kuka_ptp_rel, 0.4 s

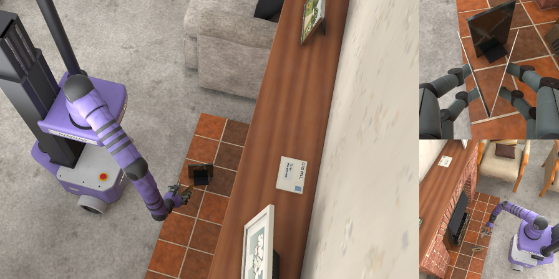R joints 34 111 1 58 57 52 -76, 458 -57 235, 14 73 -67, 98 -19 0, 42, tips 18 -28 147, 18 29 147, -18 20 145, -18 -19 145. Torso joints 335. Camera 799 -803 2273, -12 46 -88, 96 27 1

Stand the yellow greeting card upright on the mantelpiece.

PTP_REL {A1 0.04, A2 -0.24, A3 0.06, A4 0.32, A5 -0.03, A6 -0.08, A7 -0.06}
GRIP(26.8)
SET_torso({t1 35.0})
